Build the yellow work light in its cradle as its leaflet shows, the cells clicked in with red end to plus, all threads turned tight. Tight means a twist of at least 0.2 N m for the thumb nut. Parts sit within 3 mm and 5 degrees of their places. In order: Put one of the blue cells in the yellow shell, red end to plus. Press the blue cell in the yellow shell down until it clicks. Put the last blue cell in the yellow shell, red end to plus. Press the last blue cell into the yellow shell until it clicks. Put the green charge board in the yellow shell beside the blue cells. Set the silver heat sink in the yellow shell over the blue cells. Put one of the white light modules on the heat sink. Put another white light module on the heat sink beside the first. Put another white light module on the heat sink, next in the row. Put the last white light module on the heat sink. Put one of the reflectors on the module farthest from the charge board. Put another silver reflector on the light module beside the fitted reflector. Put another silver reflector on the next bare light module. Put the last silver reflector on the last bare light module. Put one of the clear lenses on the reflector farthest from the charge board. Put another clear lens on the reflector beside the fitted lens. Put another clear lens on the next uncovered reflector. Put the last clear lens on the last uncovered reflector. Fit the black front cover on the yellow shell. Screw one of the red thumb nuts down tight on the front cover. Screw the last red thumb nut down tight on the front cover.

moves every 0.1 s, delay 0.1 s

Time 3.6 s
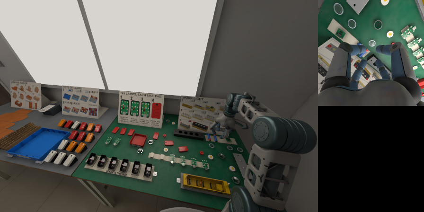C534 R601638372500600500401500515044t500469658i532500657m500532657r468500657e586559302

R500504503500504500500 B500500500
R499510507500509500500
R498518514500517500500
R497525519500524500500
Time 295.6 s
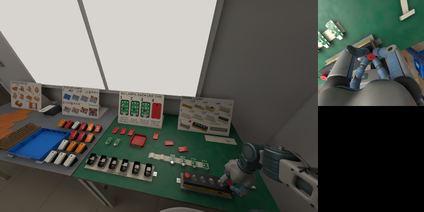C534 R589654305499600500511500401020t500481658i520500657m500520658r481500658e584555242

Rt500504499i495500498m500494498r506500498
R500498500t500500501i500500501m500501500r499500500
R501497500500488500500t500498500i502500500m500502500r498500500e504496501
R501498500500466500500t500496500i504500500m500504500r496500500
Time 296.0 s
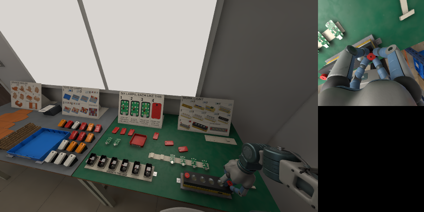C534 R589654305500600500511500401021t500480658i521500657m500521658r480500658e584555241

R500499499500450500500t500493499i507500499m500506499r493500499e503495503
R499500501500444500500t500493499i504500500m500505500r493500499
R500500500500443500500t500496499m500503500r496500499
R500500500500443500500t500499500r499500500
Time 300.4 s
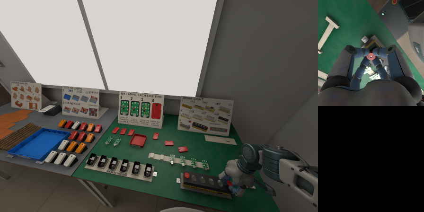C534 R589654305500600500403500524020t500481657i520500657m500519658r481500657e586553243

R500500500500557500500
R500500500500557500500
R500500500500556500500e500498501
R500500500500556501500
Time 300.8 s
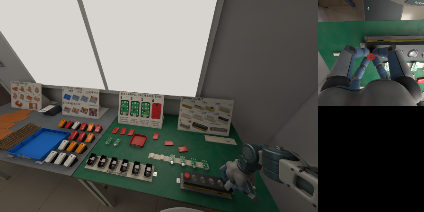C534 R589654305500600500453500588020t500481657i520500657m500519658r481500657e585553243

R500500500500557501500
R500500500500557500500
R500500500500556500500
R500500500500556500500
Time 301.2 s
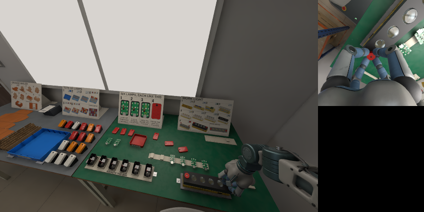C534 R589655305500600500534500594020t500481657i520500657m500519658r481500657e585554243

R500500500500556500500
R500500501500557500500e502498501
R500500501500557500500
R500500500501556500500
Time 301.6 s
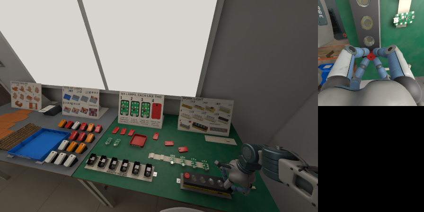C534 R589655305500600500592500538020t500481657i520500657m500519658r481500657e585553243

R500500500501556500500
R500499500500557501500
R500500500500557501500e499499501
R500500500500556500500e500499500
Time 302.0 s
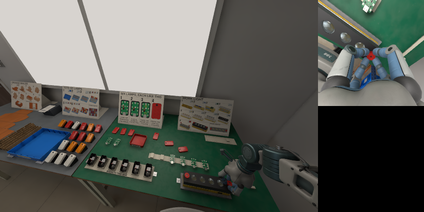C534 R589655305500600500590500457020t500481657i520500657m500519658r481500658e585553243

R500500500500556499500
R500500500500557500500e500500500
R500500500500553500500e490502498
R500500500500533500500e490502498
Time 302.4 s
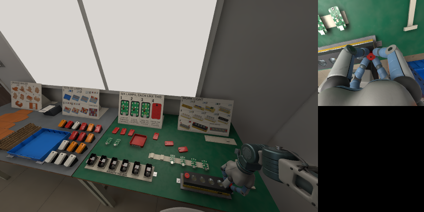C534 R589655305500600500530500405020t500480657i520500657m500519658r481500658e585553243

R500500500500512500500e492501499
Re494498501
R500500500500500499500t500505498i493500497m500490496r509500496e495499500
Rt500506497i491500496m500489495r510500495e495498501
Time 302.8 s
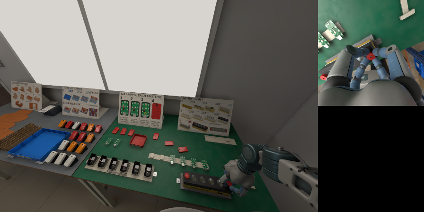C534 R589655305499600500510500401020t500481657i520500657m500519658r481500658e584554243

Rt500506498i493500497m500490496r509500496e494498501
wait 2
R500498500t500503499i496500498m500495498r505500498
R500497500500496500500t500500499i499500500m500500499r500500499e503497499
R500497500500477500500t500498500i502500500m500502500r498500500e504495501
R501497500500456500500t500496500i504500500m500504500r496500500
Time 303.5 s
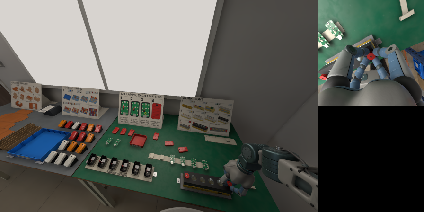C534 R589655305500600500513500401022t500480658i521500657m500520658r480500658e585554242

R500499500500446500500t500494500i506500500m500507500r494500500
R500500501500444500500m500505499
R500500500500444500500i503500500
R500500500500444500500t500499500
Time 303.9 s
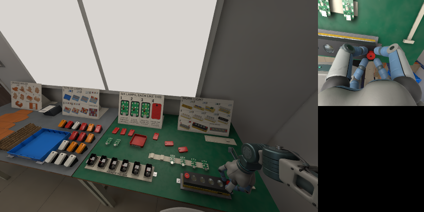C534 R589654305500600500575500434033t500474658i526500657m500526658r474500658e585553243

R500500500500443500500
R500500500500443500500t500501500
R500500500500444500500
R500500500500444500500
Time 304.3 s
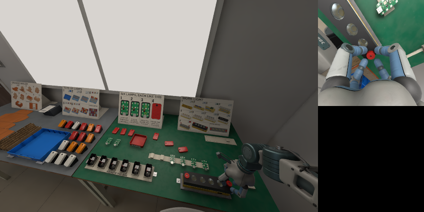C534 R589654305500600500599500511035t500473658i527500657m500527657r473500658e585553243

R500500500499444500500
R500500500499443500500
R500500500500443500500
R500500500500444500500
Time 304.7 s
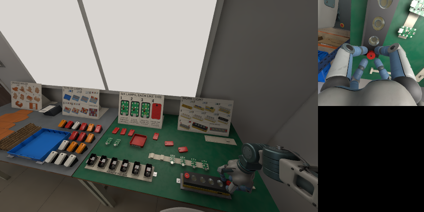C534 R589654305500600500559500581034t500474658i527500657m500527657r473500658e585553243

R500500500500444500500
R500500501500444500500
R500500500500444500500
R500500500500444500500
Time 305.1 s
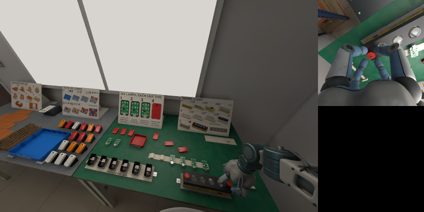C534 R589654305500600500480500598034t500474658i527500657m500527657r473500658e585553243

R500500500500443499500
R500500500500443499500
R499500500500444500500
R500500500500444500500
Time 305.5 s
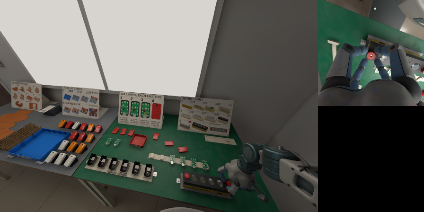C534 R589654305500600500414500550034t500474658i527500657m500527657r473500658e585553243

R500500500500444500500
R500500500500444500500
R500500500500444500500
R500499500500443500500
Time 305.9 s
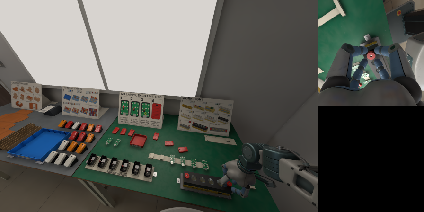C534 R589654305500600500404499470034t500474658i527500657m500527657r473500658e585553243

R500499500501443500500
R500500500501448500500
R500500500500467499500
R500500500
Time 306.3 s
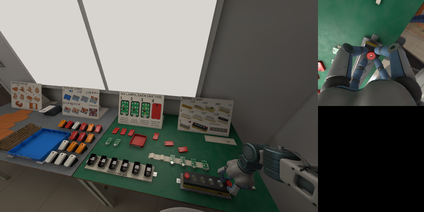C534 R589654305500600500456500410034t500474658i527500657m500527657r473500658e585553243

R500500500500498500500
hold
hold
R500501500t500505500i496500500m500496500r506500499
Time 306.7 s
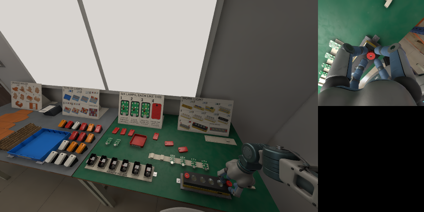C534 R589654305500600500466500406034t500474658i527500657m500527657r473500658e585553243

R500502500
Rt500505500i496500500m500496500r506500500
R500501500500504500500t500505500i495500500m500496500r505500500
R500500500500523500500t500505500m500496500r504500500
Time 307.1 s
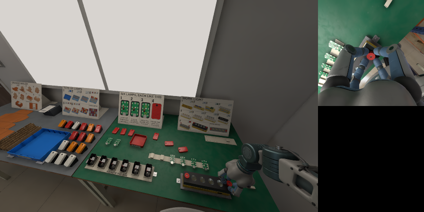C534 R589655305500600500466500406025t500479658i523500657m500523657r478500657e585553243

R500500500500544500500t500501500i496500500m500496500r499500500e500498502
R500501500500555500500t500502499i499500499m500499499r502500499
R500501500500557500500t500505497i494500497m500494497r507500497
R500500500500556500500t500508496i490500495m500490495r512500495
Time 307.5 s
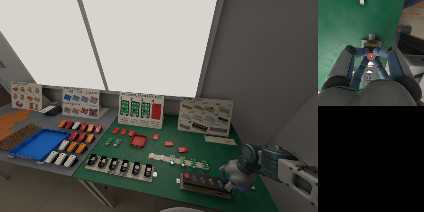C534 R589655306500600500417500445022t500480658i521500657m500521657r479500658e585553244

R500500500500556500500t500509496i488500495m500488495r513500494
R499500500500557500500
R499500500500557500500m500489495
R500500500500556500500i489500495e503498501
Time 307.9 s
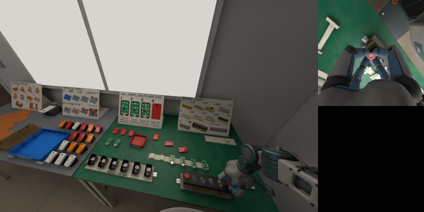C534 R589655305500600500403500525020t500481657i520500657m500520657r481500657e585554243

R500500500500556500500
R500500499500557501500
R500500501500557501500
R500500501500556500500
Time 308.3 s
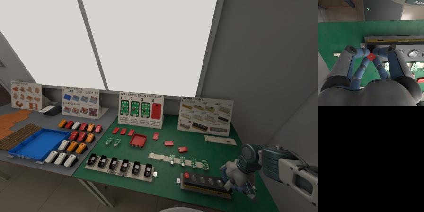C534 R589655305500600500453500588020t500482657i520500657m500520657r481500657e586553243

R500500500500556500500
R500500501500556500500
R500500501500557500500
R500500501501557500500
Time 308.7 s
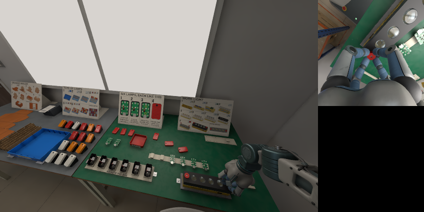C534 R589655305500600500534500594020t500481657i520500657m500520657r481500657e586553244

R500500501501556500500
R501500500500556500500
R501500501500557500500e492500501
R501500501500557500500e492500500
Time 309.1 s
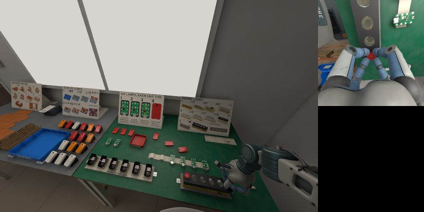C534 R589655305500600500592500538020t500481657i520500657m500520657r481500657e586553243

R500500501500557500500e493500500
R501500500500557500500e494500499
R501500500500556499500e493500499
R501500500500556499500e493500499
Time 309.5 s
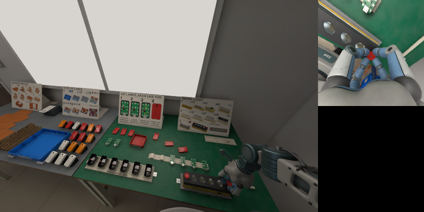C534 R589655306499600500590500457020t500481657i520500657m500520657r481500657e584554244

R501500500500557499500e492499499
R501500500500557500500e491499499
R500500499500553500500e490499499
R500500499500533499500e490498500
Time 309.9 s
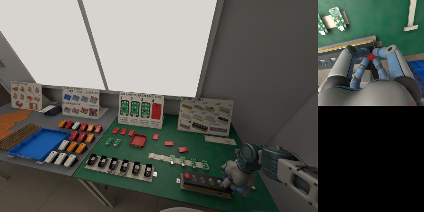C534 R589655306499600500530500404020t500481657i520500657m500520657r481500657e584554243

R500500499500512499500e491498501
Re490498501
Re490498500
Re490498500
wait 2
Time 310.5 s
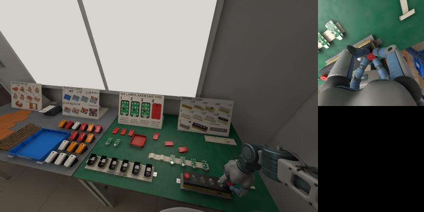C534 R589655306499600500510500401020t500481657i520500657m500520657r481500657e584554243

R500498499t500504498i494500497m500494497r506500497
R501497500500497500500t500501500i499500500m500501500r499500500e503497499
R501497500500477500500t500498500i502500500m500502500r498500500e504495501
R500497500500456500500t500496500i504500500m500504500r496500500
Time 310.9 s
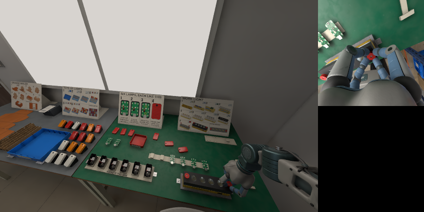C534 R589655305500600500512500401021t500481658i520500657m500521657r480500657e585554243

R500498501500446500500t500493499i507500500m500506500r495500499
R500500501500444500500t500493499i505500500m500504500
R500501500500443500500t500496500r497500500
R500500500500443500500t500499500
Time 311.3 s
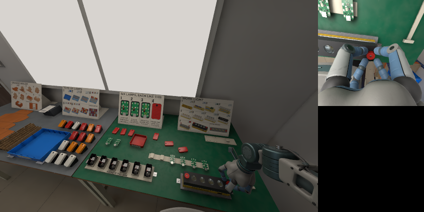C534 R589654305500600500574500433033t500474657i525500657m500526657r475500657e586553243

R500500500500444500500
R500500500500444500500t500501500
R500500500500444500500
R500500500500444500500
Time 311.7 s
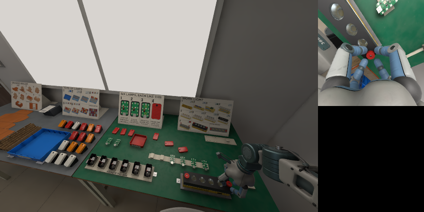C534 R589654305500600500599500510034t500473657i526500657m500526657r473500657e586553243

R500500500500444500500
R500500500500444500500
R500500500499444500500
R500500500499443500500
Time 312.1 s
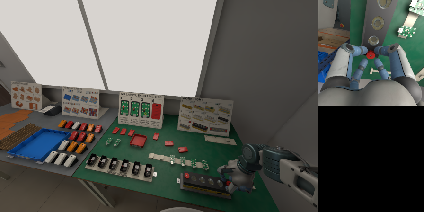C534 R589654305500600501560500580034t500474657i526500657m500526657r473500657e585553242

R500500501500443500500
R500499501500444500500
R500499500500444500500e500497501
R500500500500444500500
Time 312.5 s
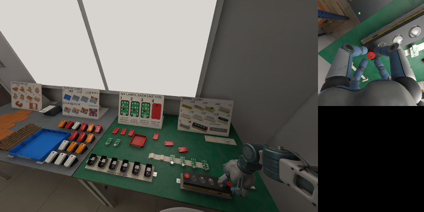C534 R589654306500600500480500598034t500474657i526500657m500526657r473500657e585553243

R500501500500444499500
R499500500500444499500
R499500500500444500500
R500500500500444500500
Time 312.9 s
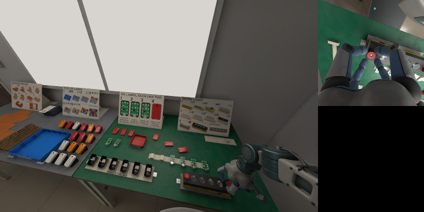C534 R589655306500600500414500552034t500474657i526500657m500526657r473500657e585553243

R501500500500444500500
R500500500500444500500
R500500500500444500500
R500500500500447500500
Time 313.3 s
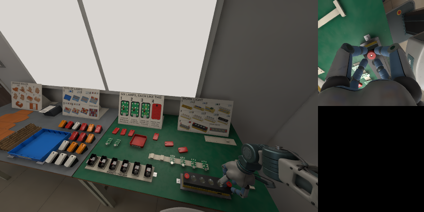C534 R589655306500600500404500472034t500474657i526500657m500526657r473500657e585553244

R500500500500466500500
hold
hold
hold
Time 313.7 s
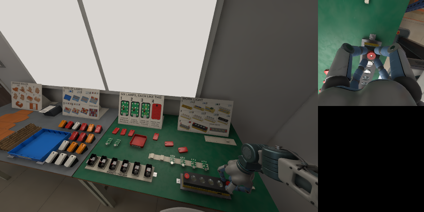C534 R589655306500600500430499429034t500474657i526500657m500526657r473500657e585553244

Rt500504500i496500500m500496500r505500500
R500502500
Rt500504500i496500500m500496500r505500500
R500501500500503500500t500505500i496500500m500496500r505500500
R500500499500522500500i496500500m500496500r505500500
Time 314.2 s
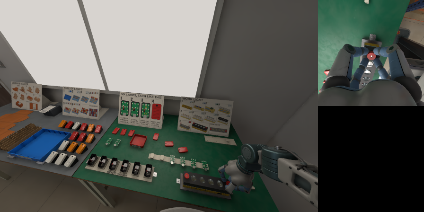C534 R589656306500600500430500429027t500477657i523500657m500523657r478500657e585553244

R500500500500542500500t500505500i495500500m500501500r505500500e500498500
R500500500500552499500t500501499i499500499m500499499r502500499
R500501500500554499500t500506497i490500495m500490495r510500495
R499501500500555500500t500511493i481500489m500480490r519500489
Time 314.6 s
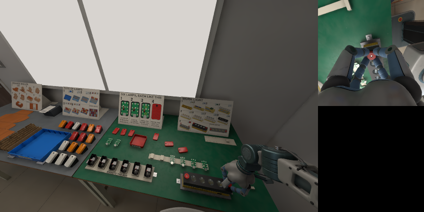C534 R589656305500600500404500472023t500481658i521500658m500523658r480500658e585553244

R500500500500555501500t500515492i476500486m500477488r524500486
R500500500500554500500r523500487
R500499500500554500500i477500487
R500499501500554500500e502498500
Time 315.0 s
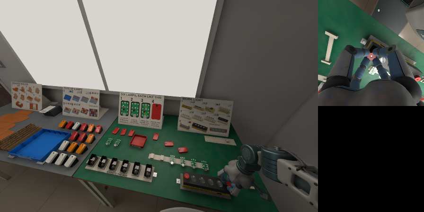C534 R589656305500600500413500550019t500482656i520500657m500520656r482500657e585554244

R500499501500554500500e500498501
R499499500500555500500
R499500502500555500500
R500499500500554500500
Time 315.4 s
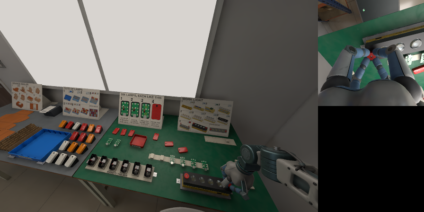C534 R589657305500600500476500597019t500482656i520500657m500520656r482500657e585554244

R500500499501554500500
R500500500500554500500
R500499500500552500500
R500499501500544500500
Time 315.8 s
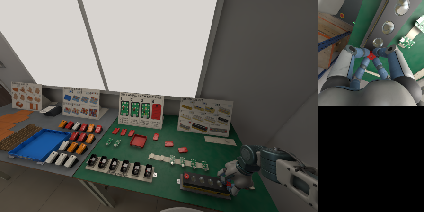C534 R589657305500600500553500585019t500482656i520500657m500520656r482500657e585554244

R500499501501535500500
R501500500501530500500
R501500500500528500500e496500499
R501499500500528500500e495500500
